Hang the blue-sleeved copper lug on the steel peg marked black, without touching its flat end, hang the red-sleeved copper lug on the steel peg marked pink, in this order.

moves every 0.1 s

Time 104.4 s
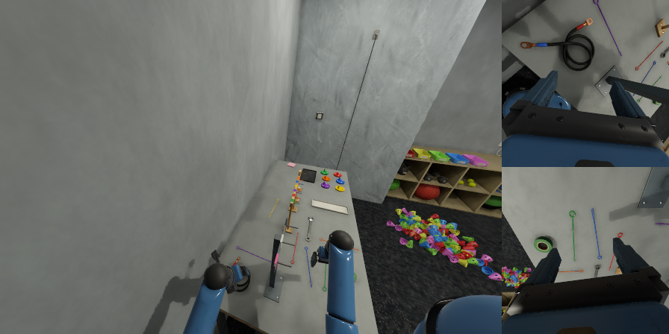C530 R577690357503598518402499518094e553660275 L480689344518589543590468528094e446661247

R500524500e500520498 L500524500e500520499
R500524500e499520498 L500524500e500520498
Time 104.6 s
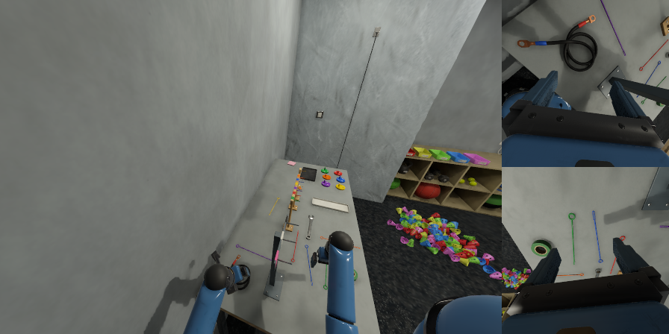C530 R577691357503598518402499518094e552659275 L480691344518589543590468528094e446660246

R500521500e500520499 L500521500e500520499
R500520499e500520500 L500520499e500520500
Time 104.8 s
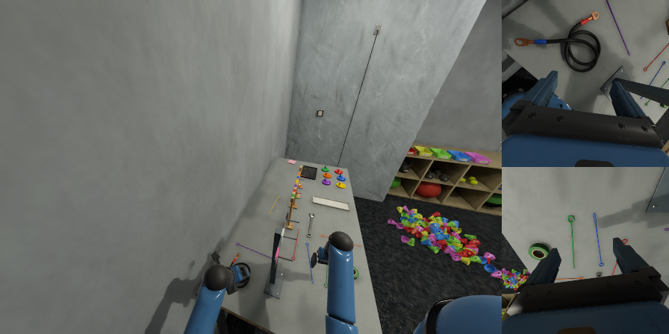C530 R578691357503598518402499518094e552659275 L480691344518589543590468528094e446660246

R500519499e500520500 L500519499e500520500
R500519500e500520500 L500519500e500520500
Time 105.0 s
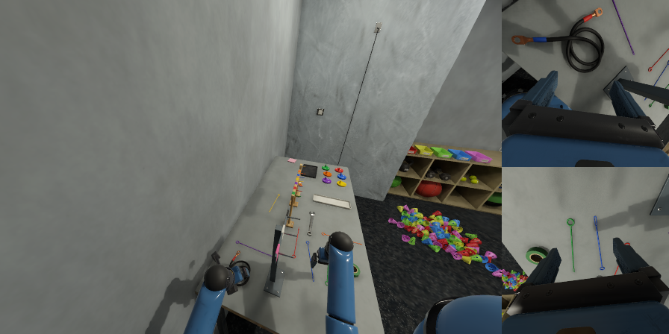C530 R577692357503598518402499518094e552660275 L480691344518589543590468528094e446661246

R500518500e500520501 L500518500e500520501
R500519500e500520500 L500519500e500520501
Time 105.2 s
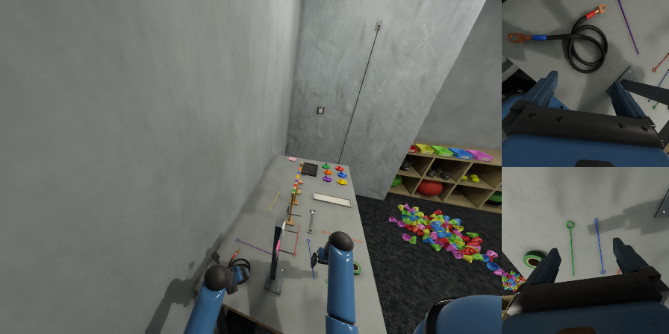C530 R577691357503598518402499518094e552659275 L480690344518589543590468528094e446660246

R500518500e500520501 L500518500e500520501
R500513500e501519502 L500513500e501519502
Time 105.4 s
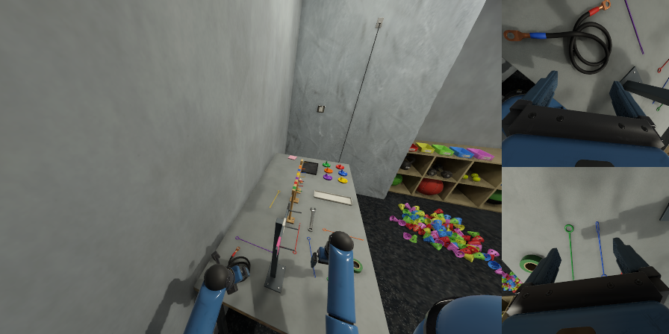C530 R577691357503598518402499518094e552660275 L480690344518589543590468528094e446661246

R500505500e501511502 L500505500e500511502
hold
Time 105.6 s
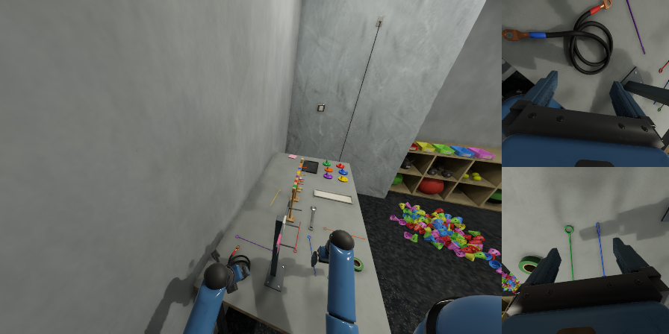C530 R577689357503598518402499518094e553660275 L480688344518588543590467528094e446661246

hold
hold
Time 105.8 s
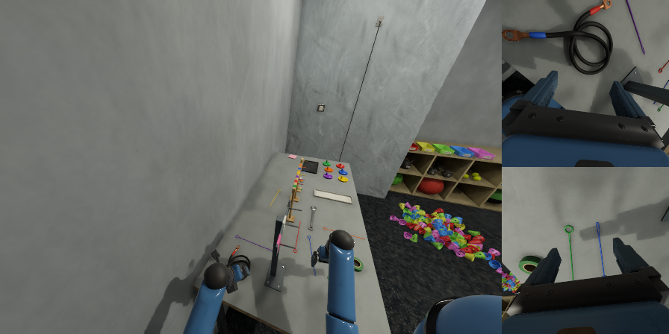C530 R577689357503598518402499518094e553660275 L480689344518589543590468528094e446661247

hold
R487499492502502501460 L494500495500500501460
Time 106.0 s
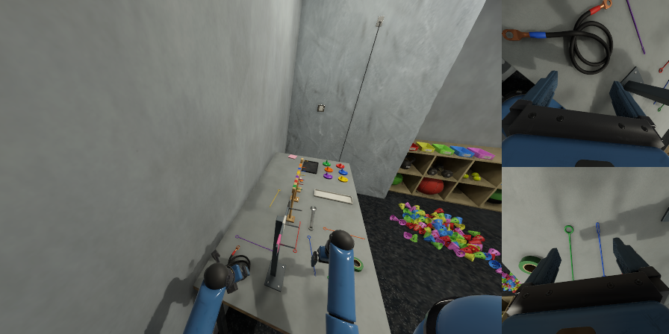C530 R577689357503598518402499519094e553660275 L480689344518589543590468528094e446661247

R472498483504505503460 L487499490501501502460
R464498477505506504460 L483498487501501503460
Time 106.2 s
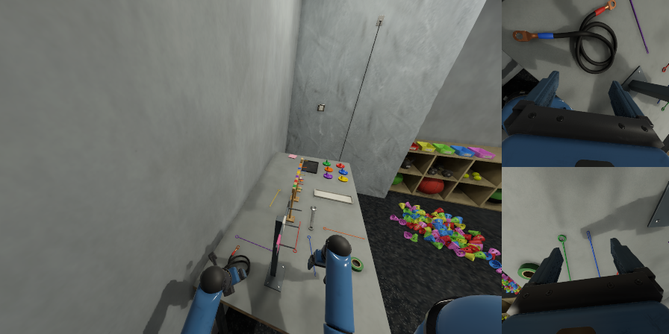C530 R571689353501598521402497522086e550662269 L477688342517589543591469528090e445662244

R460498474506507504460 L481498485501501503460
R458500474507507504460 L481499485501501503460
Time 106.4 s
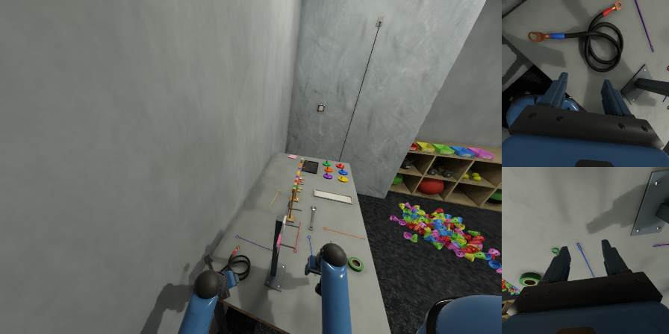C530 R560689346500596527404492528050e547663261 L472688338515589544592471526054e444662241

R456501475506507504471 L482501485501501504467
R455500476505507505500 L483501485501500504500
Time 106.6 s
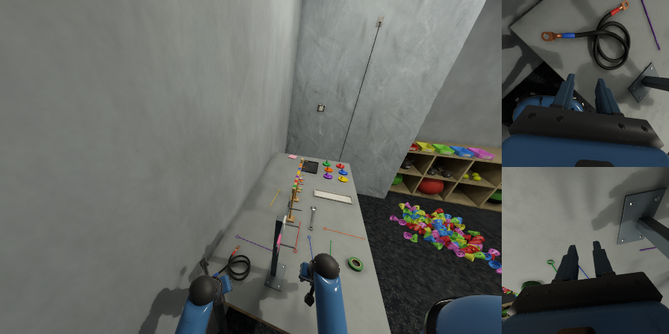C530 R550689341499595531406488533028e545663251 L468688335513589544593474526031e443663237

R455500477505507505500 L484500485501500504500
R454500479504507505500 L484500484501500505500
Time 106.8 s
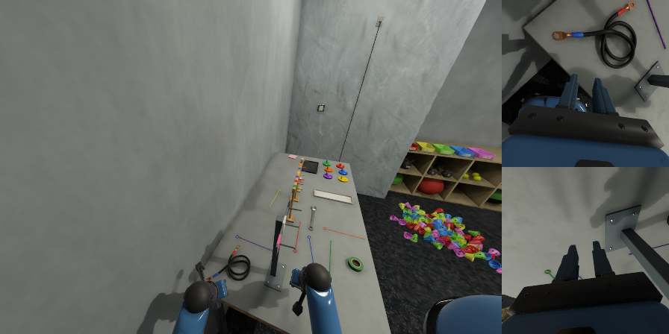C530 R543689337497594534408484537028e545663243 L466688332511589545594476525028e441663233

R453500480503507505500 L484500483501499505500
R452500482502507505500 L483500482501499505500
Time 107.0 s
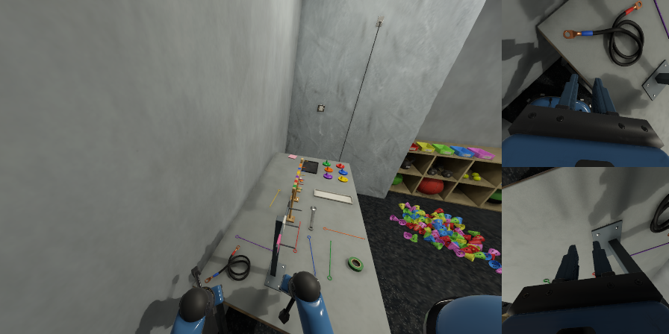C530 R530689331496593537412480542028e548662238 L461688327506588546594480526028e440664229

R451500485501507505500 L483500482501500505500
R449500490499507506500 L482501482502500505500
